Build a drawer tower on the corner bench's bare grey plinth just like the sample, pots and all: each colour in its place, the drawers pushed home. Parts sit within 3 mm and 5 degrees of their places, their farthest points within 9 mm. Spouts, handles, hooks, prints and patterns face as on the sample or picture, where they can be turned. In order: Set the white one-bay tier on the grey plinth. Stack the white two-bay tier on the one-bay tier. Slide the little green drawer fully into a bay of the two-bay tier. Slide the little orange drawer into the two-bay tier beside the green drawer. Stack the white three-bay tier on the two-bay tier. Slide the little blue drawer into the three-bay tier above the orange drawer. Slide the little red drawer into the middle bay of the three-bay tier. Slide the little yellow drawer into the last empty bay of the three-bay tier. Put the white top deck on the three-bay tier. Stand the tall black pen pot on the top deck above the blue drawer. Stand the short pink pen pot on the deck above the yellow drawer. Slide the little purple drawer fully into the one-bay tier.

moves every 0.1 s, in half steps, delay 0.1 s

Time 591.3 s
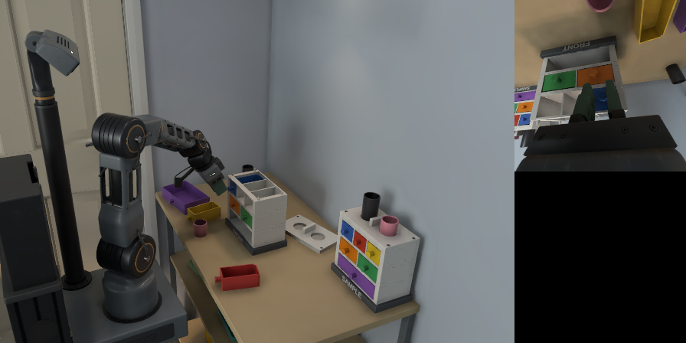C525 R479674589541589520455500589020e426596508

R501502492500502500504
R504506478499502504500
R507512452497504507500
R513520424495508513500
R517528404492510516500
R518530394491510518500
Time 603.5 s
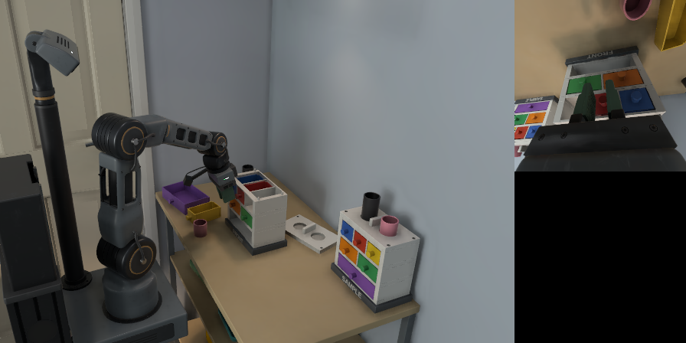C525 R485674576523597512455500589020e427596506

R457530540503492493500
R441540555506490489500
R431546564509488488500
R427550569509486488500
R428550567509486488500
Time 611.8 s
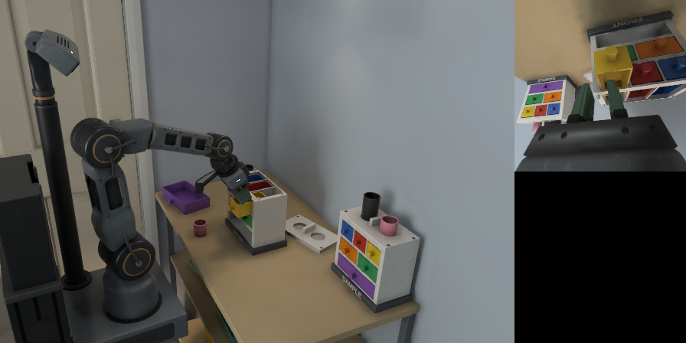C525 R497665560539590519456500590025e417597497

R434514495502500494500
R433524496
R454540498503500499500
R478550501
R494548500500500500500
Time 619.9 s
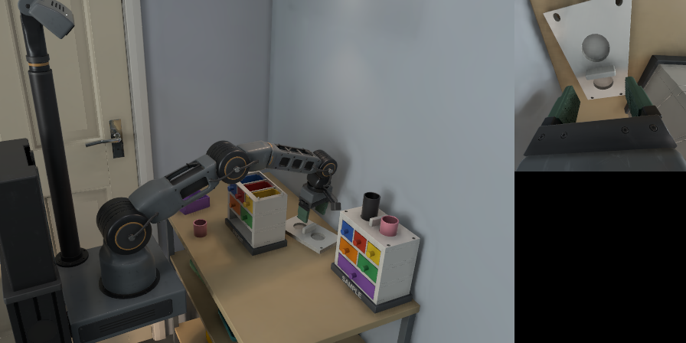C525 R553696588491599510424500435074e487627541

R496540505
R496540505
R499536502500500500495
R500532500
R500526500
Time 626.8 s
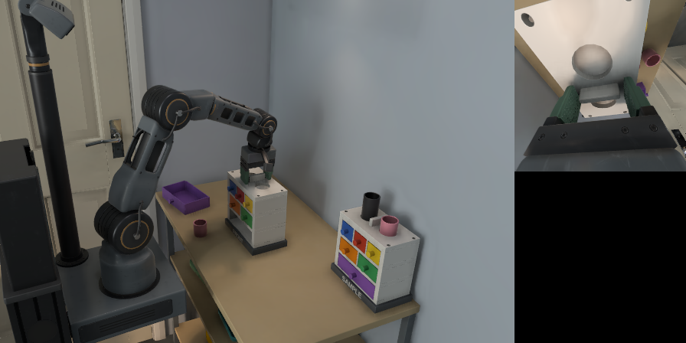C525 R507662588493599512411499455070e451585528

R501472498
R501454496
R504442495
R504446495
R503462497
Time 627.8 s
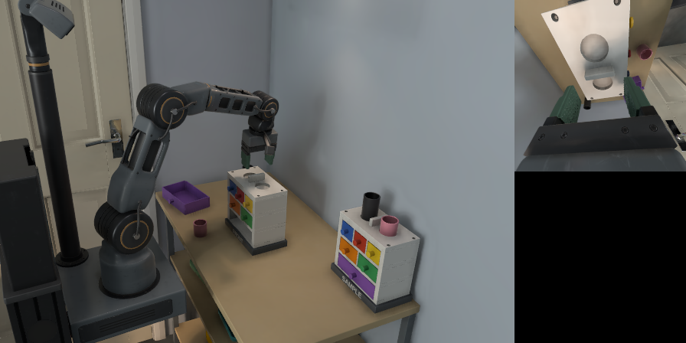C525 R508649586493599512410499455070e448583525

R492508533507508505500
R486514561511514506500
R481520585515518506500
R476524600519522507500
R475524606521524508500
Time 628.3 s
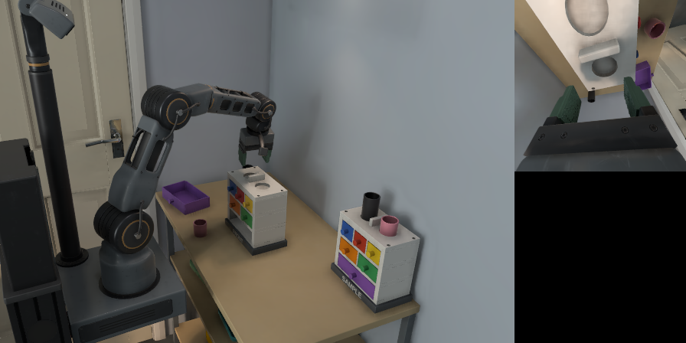C525 R504652601491597521406499465070e450586529

R477524609521526506500
R476524611522526504500
R476524611522526504500
R476524611524526505500
R476524611525526503500
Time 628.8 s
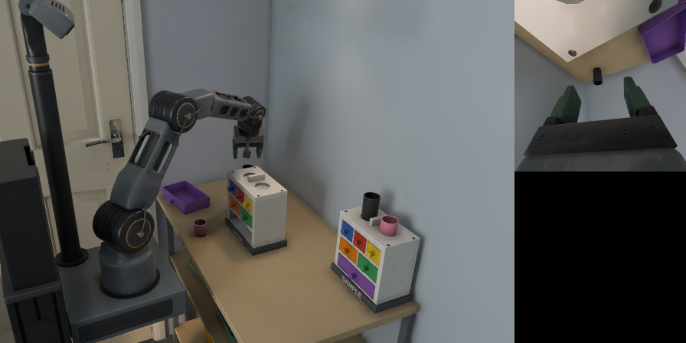C525 R498658629494591540401499487070e452592541

R477524609523524500500
R478524609522524498500
R478524609524526498500
R481528608524528498500
R484532605525528496500
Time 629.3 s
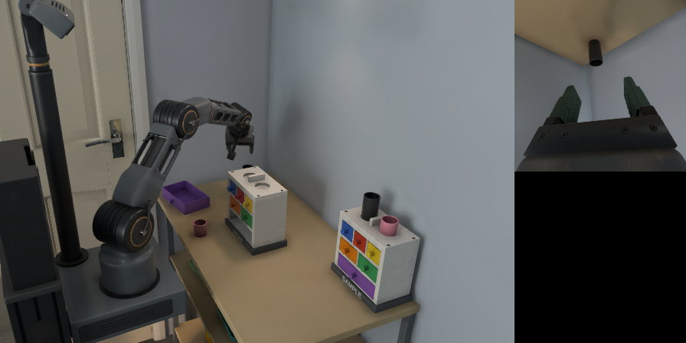C525 R492665657505581558400499510070e451602554

R494544596526526495500
R503554584526526495500
R516564559522526493500
R525568535519522494500
R524558515515516495500
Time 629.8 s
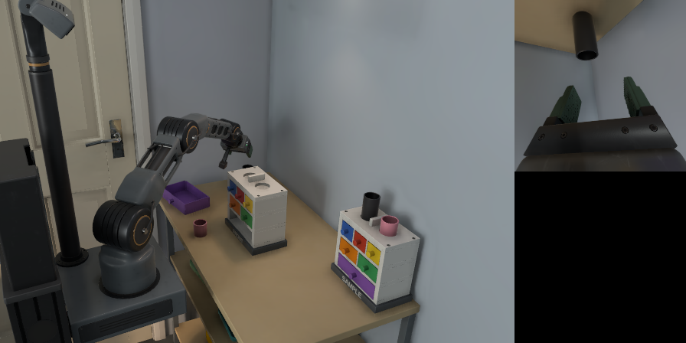C525 R493678678524568569405500533070e450618567

R521542508510510495500
R509520503505506498500
R504506501
hold
hold
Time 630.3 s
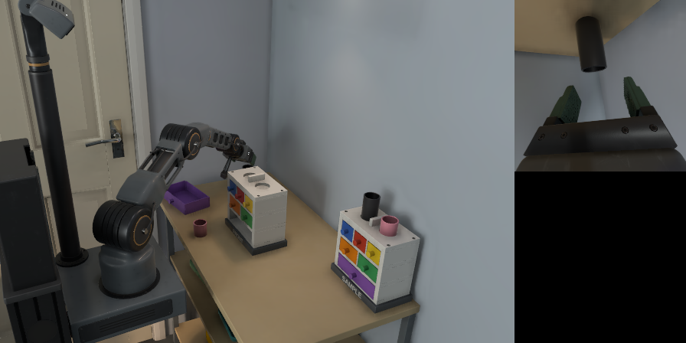C525 R496686679530563571408499539070e451624570

R505510510500496500500
R509520521500490500500
R514532531500486500500
R513536533500484500500
R509540522500488500500
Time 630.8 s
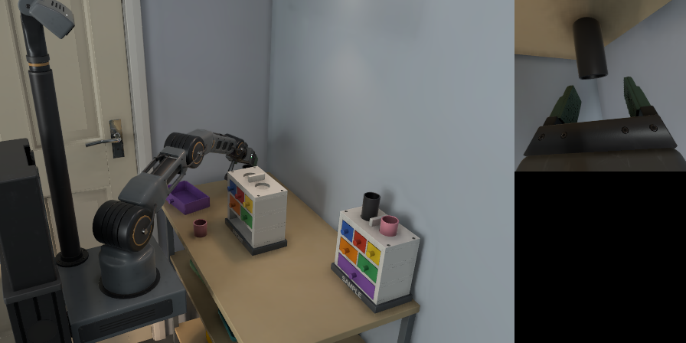C525 R498690684524564573405499532070e453632572

R505540510501494498495
R501534503
R499530502500500500500
R499518502
R500506500500500500495
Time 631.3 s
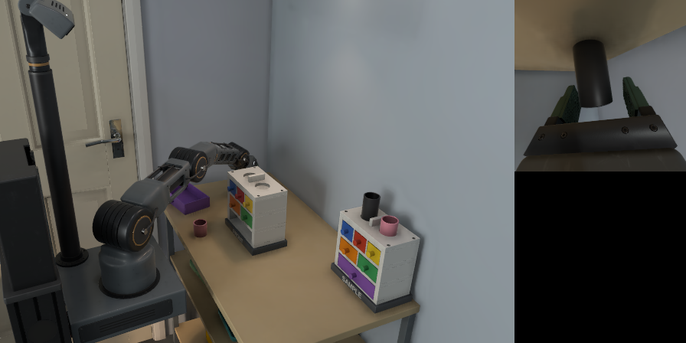C525 R499700686522564574404500528065e455644574

R501498498500500500495
R501500498500500500495
R500500500500500500495
R500500500500500500495
R500498500500500500495
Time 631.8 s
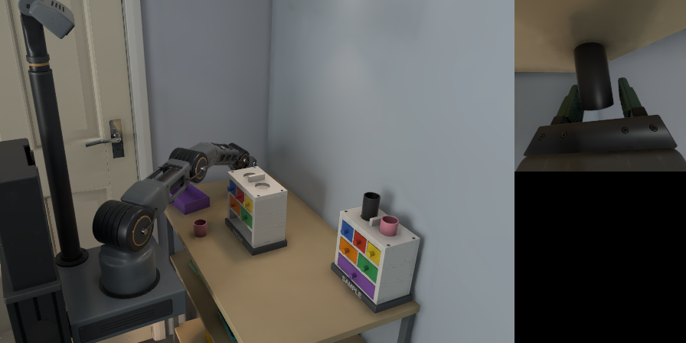C525 R499700686522564574404500528053e455645575

R500498500500500500495
R500500500500500500495
R500500500500500500495
R500494500500500500495
R500480500
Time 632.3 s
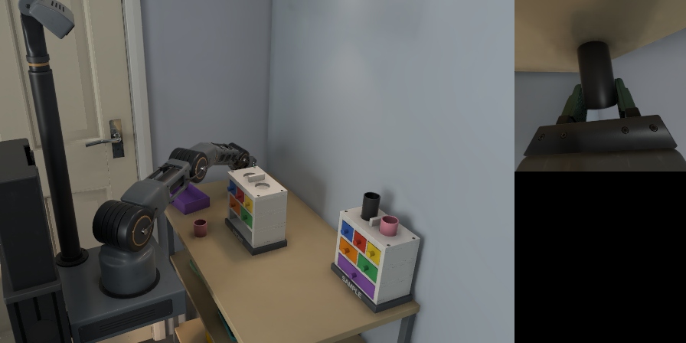C525 R499700686522564574404500528045e455645575

R500458500500500500495
R501430498
R500410494
R502396484500502500500
R501398468
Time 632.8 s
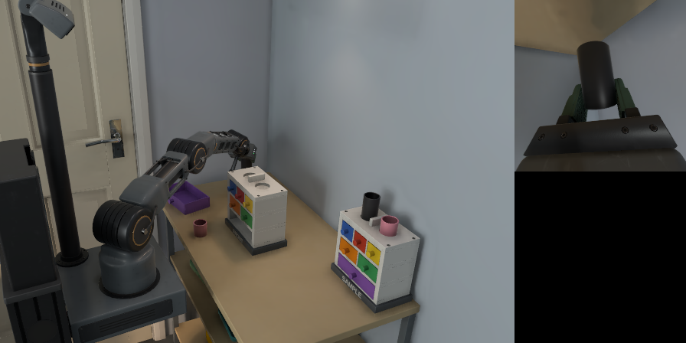C525 R499684686522564574404500528044e454637573

R503402452500504500500
R503414435500504500500
R505428419500506500500
R505442406500506500500
R505454400499506502500
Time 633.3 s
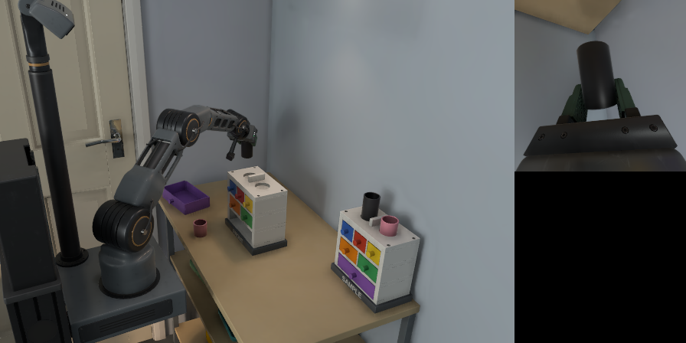C525 R500662670525563574405500532044e452610561

R504460397499506502500
R507462396498506499500
R507462396498506499500
R508462394498508499500
R507464396499508502500
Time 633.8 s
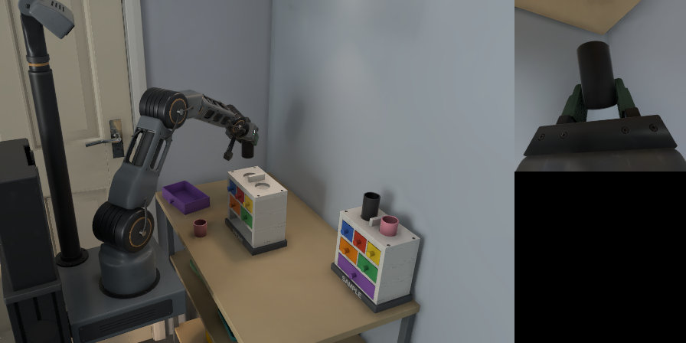C525 R501651643529563572407500537044e446590541

R507464396499506502500
R507464396500506500500
R507464396498506499500
R507466396498508499500
R507474400
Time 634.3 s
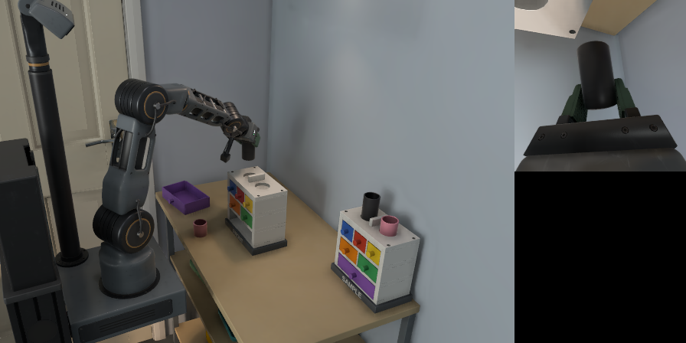C525 R502641616533563570410500543044e438579521

R506488415500506500500
R505508442
R504524467500504500500
R503534486
R501532496
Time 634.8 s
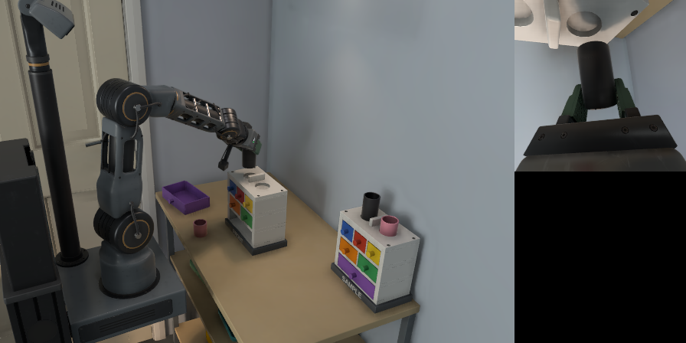C525 R503641600536563569411500547044e430577509

R500520500
hold
R500500500
hold
R503502499
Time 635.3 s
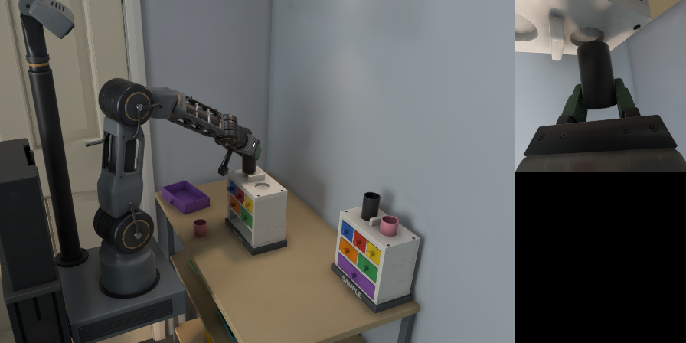C525 R503645600536563569412500547044e431577510

R505510498
R508516496500502500500
R507518498
R504516500
R503516499
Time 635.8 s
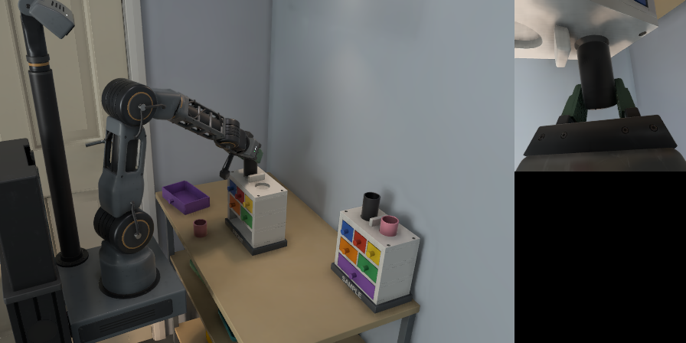C525 R504648599536563568412500547044e432577511

R501518498
R498516499
R500512500
R500506500
hold
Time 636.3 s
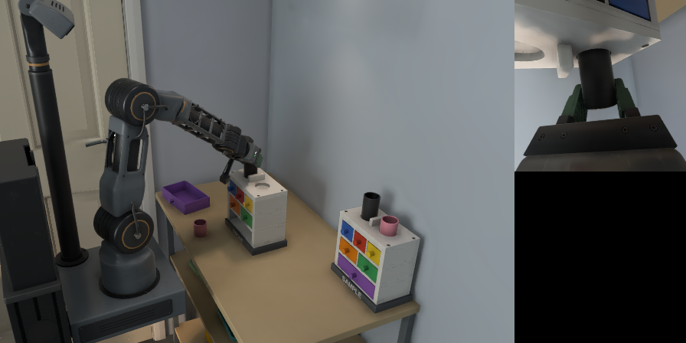C525 R504651599536563568412500547044e434577513

hold
R500504500498500499510
hold
hold
hold
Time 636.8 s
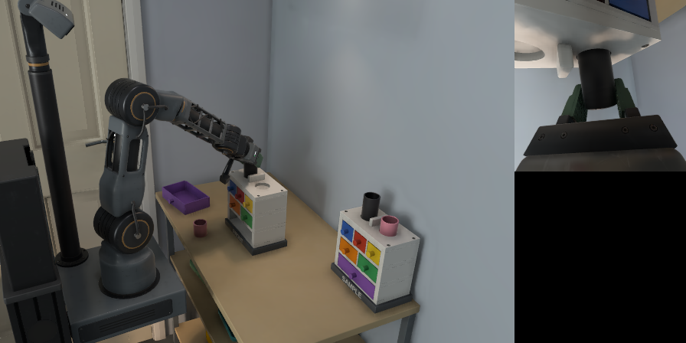C525 R504651599537563568412500547044e434577513

hold
hold
R500494500
R500486500
R499474497
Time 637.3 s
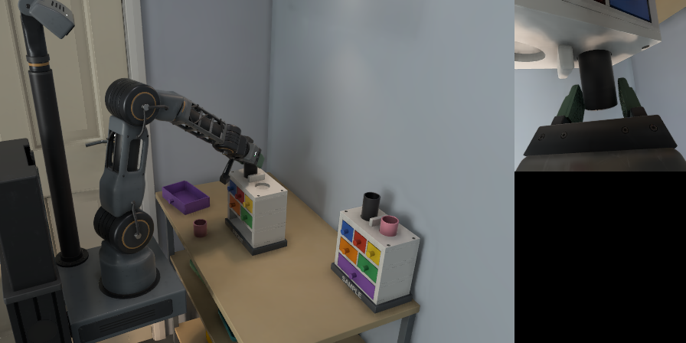C525 R504651599537564568412500547054e434577513

R498460495
R494452487
R488454476
R484462468
R484474473
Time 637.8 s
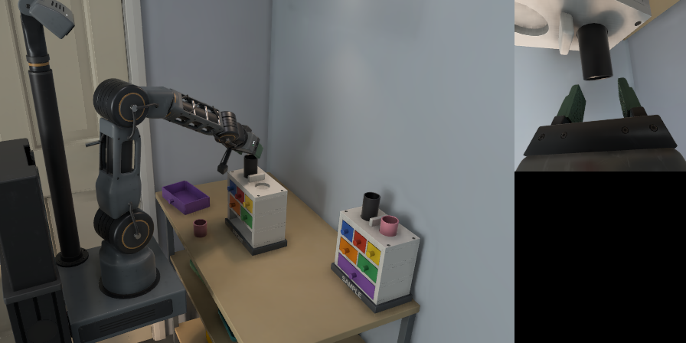C525 R502641596537563568412500547054e429577508

R490484481
hold
hold
hold
hold
R488508498497494501515
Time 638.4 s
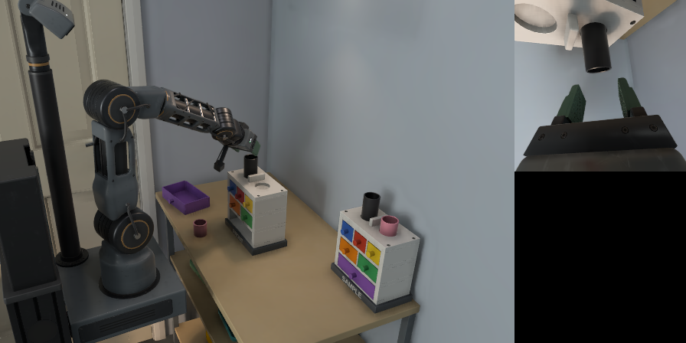C525 R501638592537564568412500547054e425576504

R475520493495488502500
R456534488492482505500
R442546483487476506500
R430556480483470506500
R425560478481466506500
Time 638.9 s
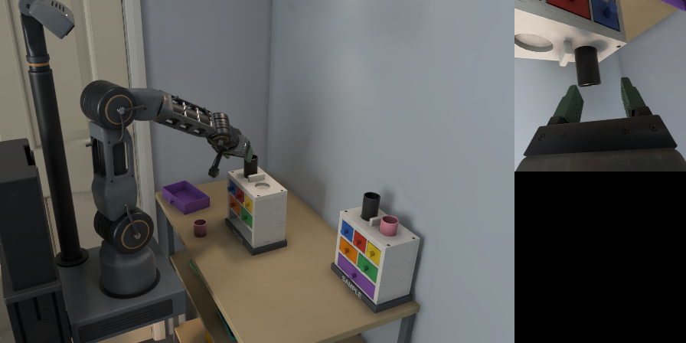C525 R492644590527569568407500536067e423576502

R425562478481466506500
R427562477482466504500
R432566481480466503500
R440568484480466501500
R448572489480466501500
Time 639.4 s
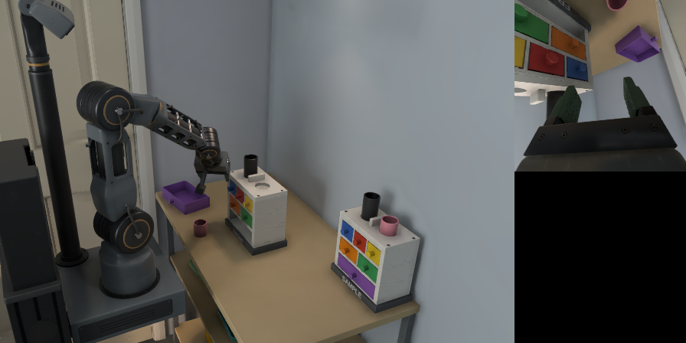C525 R473660585504580560400500507069e423576501

R458576493481466499500
R468584499479466499500
R479586505480468497500
R486586508482470496500
R490580509484472496500
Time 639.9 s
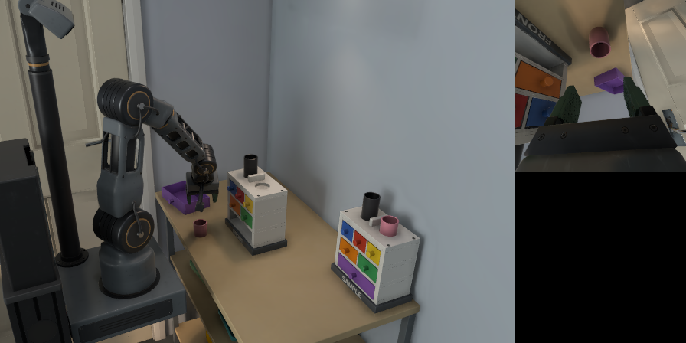C525 R463681584489589543403500477069e432577513

R495562507489478496500
R498540506493484497500
R499520502496492499500
R499506502498498499500
hold
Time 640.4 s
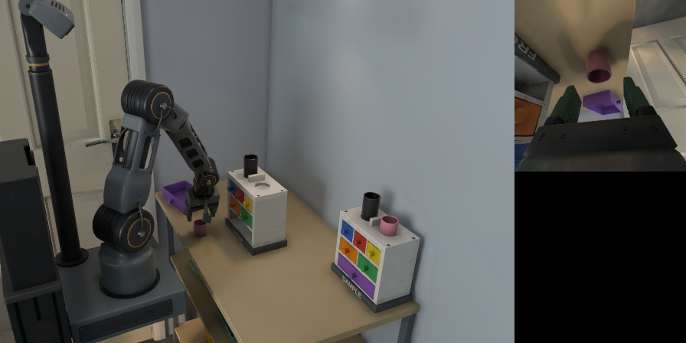C525 R462695585485593532408499460069e440581526

hold
R498510506
R496520511
R494532515
R494538515
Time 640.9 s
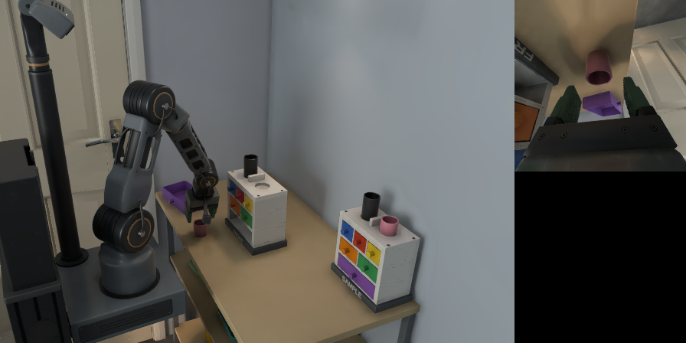C525 R461697587485593532408499460069e441582528

R494540511
R498536506500500500495
R500532500
R502526501
R500516500
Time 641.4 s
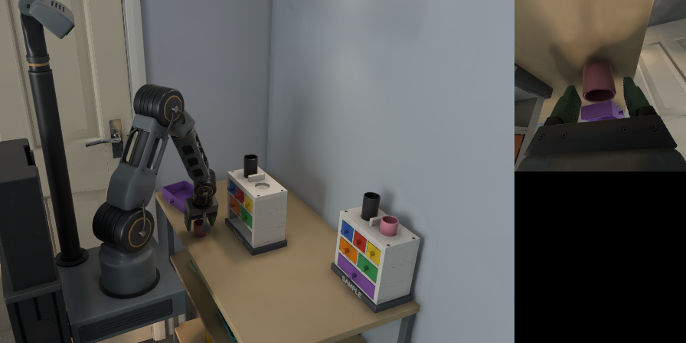C525 R460707589485594532408499460069e445587536

hold
R501500498500502500495
hold
R500500500500500500495
hold
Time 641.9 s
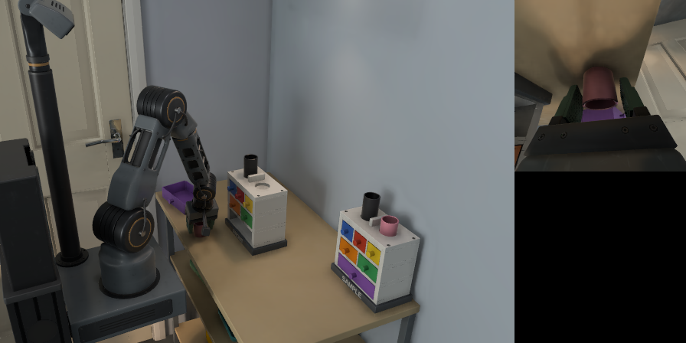C525 R460709589485593532408499461059e446588538

R500500500500500500495
hold
R500500500500500500495
hold
R500492500500500500495
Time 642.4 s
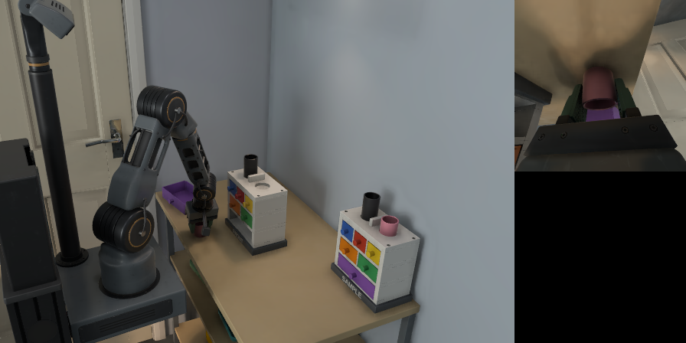C525 R460709589485593532408499461045e446588538

R500478500
R500456500
R503432499
R510412495
R523402489500498500500
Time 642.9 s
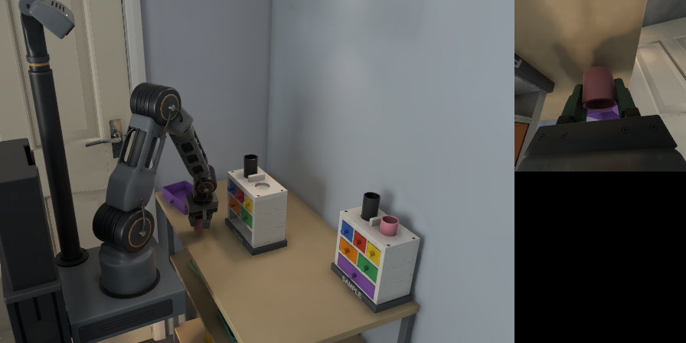C525 R461700589485593532408499461044e442584532

R539404482
R551410478500498500500
R558414475500498500500
R562416472500496500500
R564418472500496500500
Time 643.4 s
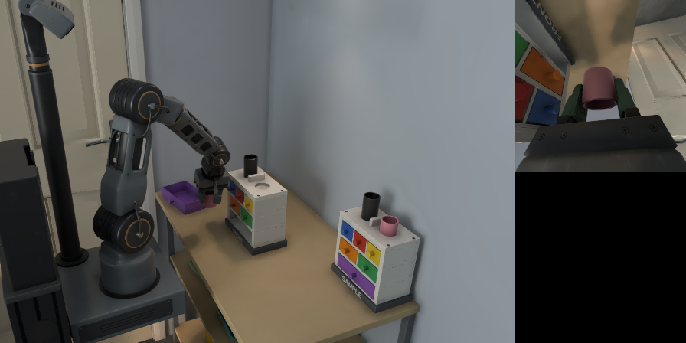C525 R471676584485593532409499459044e435578516

R564418472500496500500
R565420475
R570422477500498500500
R577434484500496500500
R582456492
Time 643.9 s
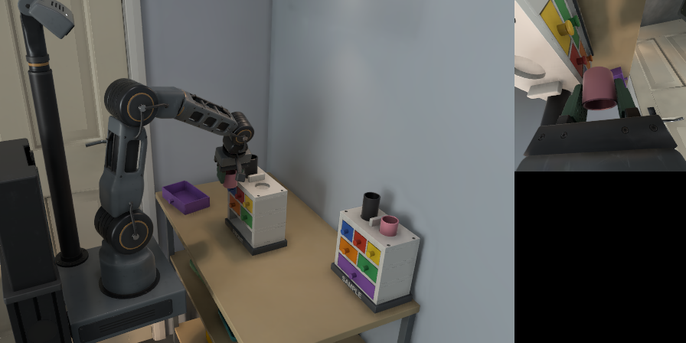C525 R488655577484593532410499457044e434577511

R580484504500498500500
R574512519
R563528526
R545528521
R527518514
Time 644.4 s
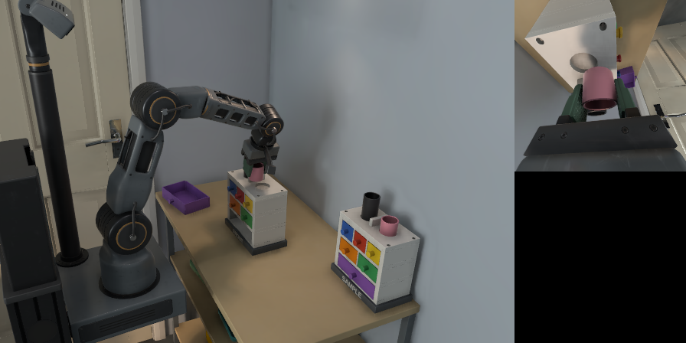C525 R507652579483593532411499455044e447581518

R512508507
hold
hold
hold
R500508500
R500516500
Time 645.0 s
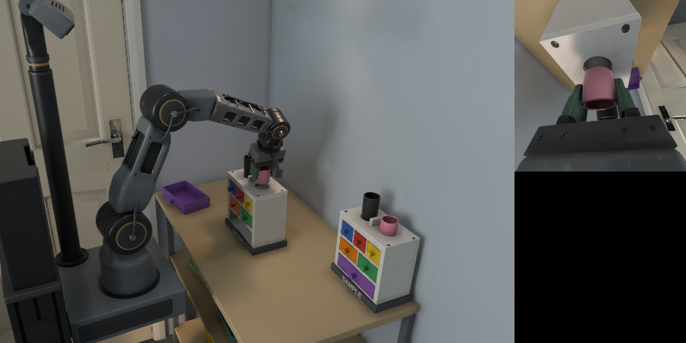C525 R511654581483593532411499455044e451583521

R500520500
R498518499
R500516500
R500514500
R500514500
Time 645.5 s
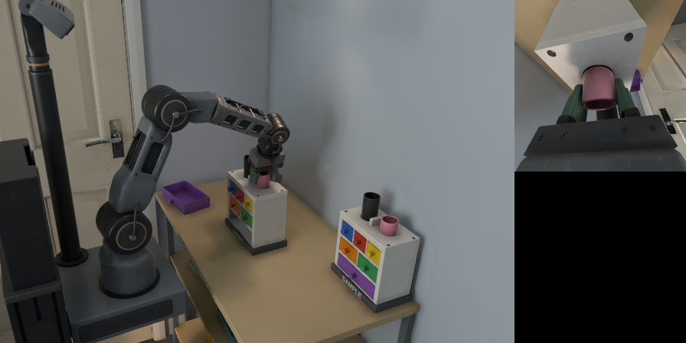C525 R511659581483593532411499455044e452584521

R500514500
hold
R500504500
hold
hold
R500504500500500500510
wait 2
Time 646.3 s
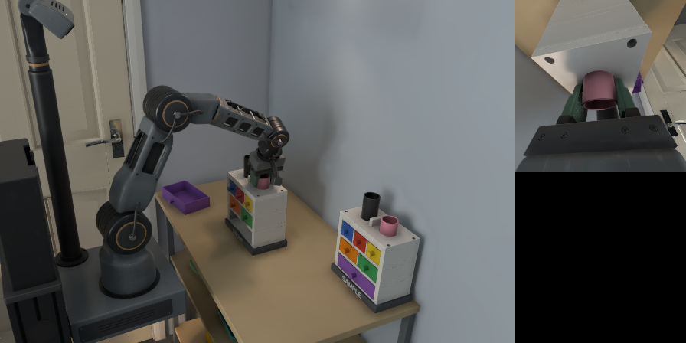C525 R511661581483593532411499455044e453584522

hold
R500500500
hold
R500492500
R500478500
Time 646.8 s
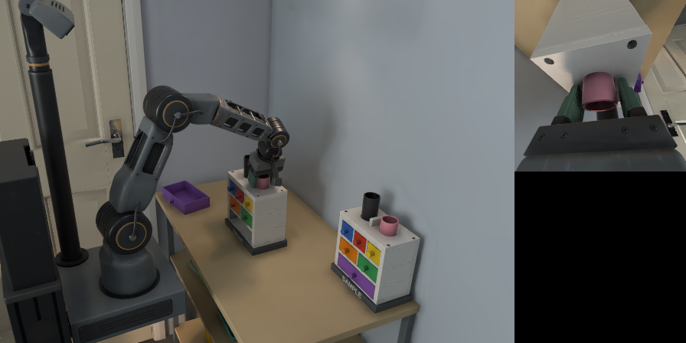C525 R511661581483593532411499455054e453584522

R501460496
R505444491
R507444486
R508456484
R507474488
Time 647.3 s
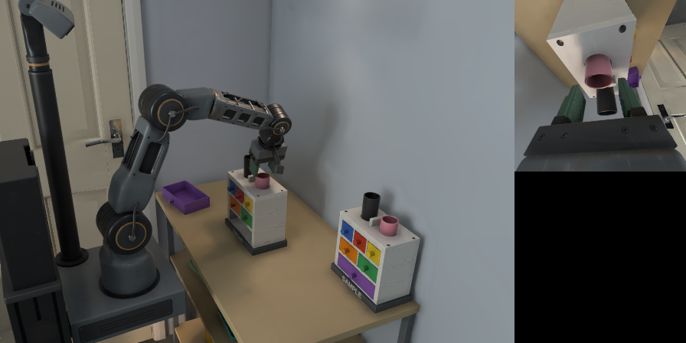C525 R512650579483593532411499455054e450583520

R504488495
hold
R500500500
hold
B496500500
B483500500
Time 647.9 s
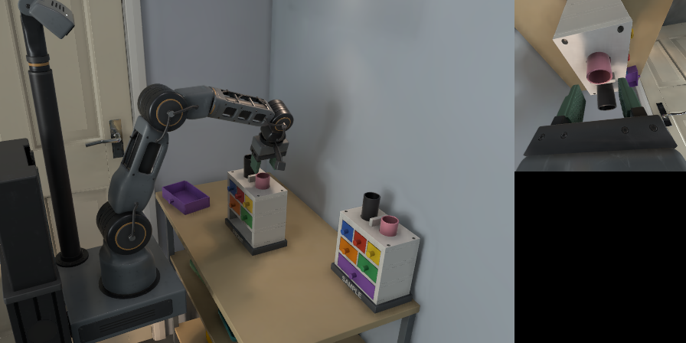C525 R513647577483593532411499455054e450582519

B467500500
B456500500
B457500500
B467500500
B483500500
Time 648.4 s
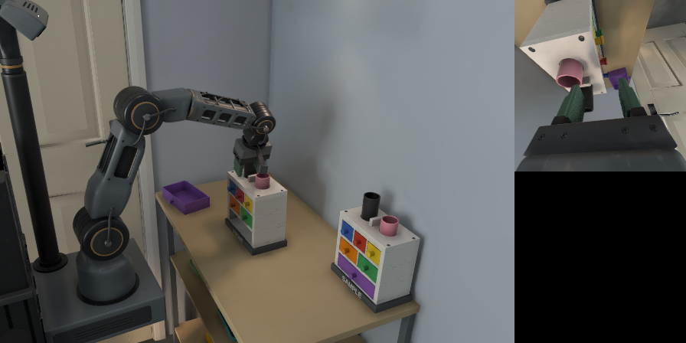C525 R498647570484593532411500455054e436582511

hold
hold
hold
hold
hold
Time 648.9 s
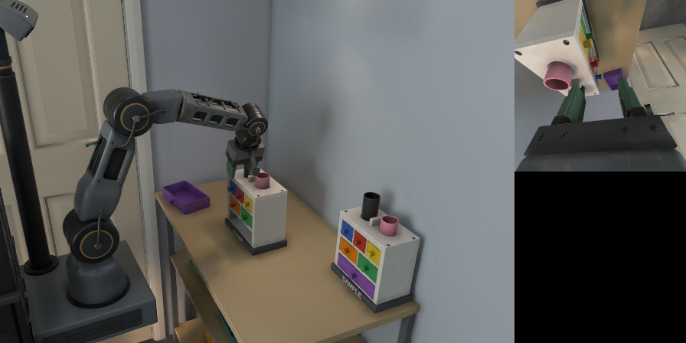C525 R495647568483593532411499455054e432582509

hold
hold
R493500506502506501495
R486502516502512501500
R472504528504520501500
R465508538506528502500
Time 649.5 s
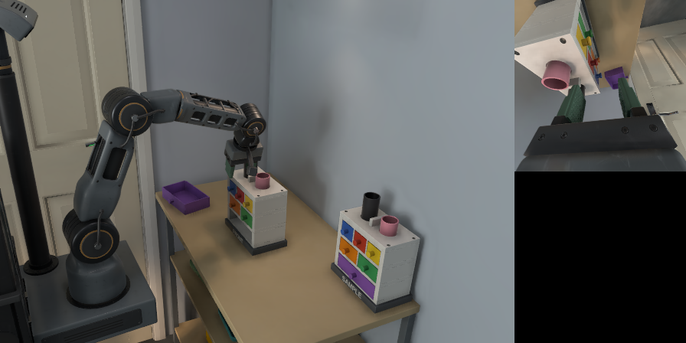C525 R494648569485593533409500459054e431582509

R458508544506532502495
R455508545506534502500
R455508547508536501495
R455508547508538501500
R454506549508536501495
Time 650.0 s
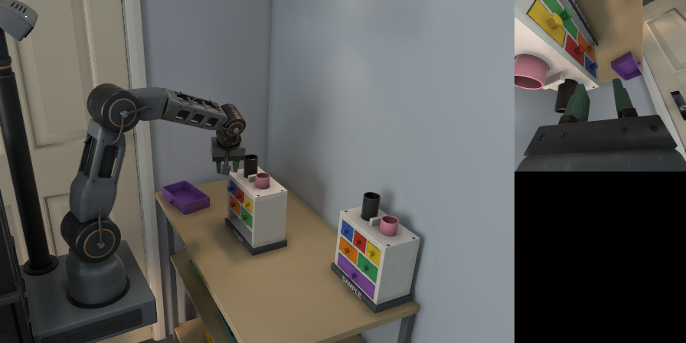C525 R483650580494591541401500486039e424580508

R456506550508536501500
R457508548508536501495
R455508545507536498500
R455508545507536498495
R455508547507536498500
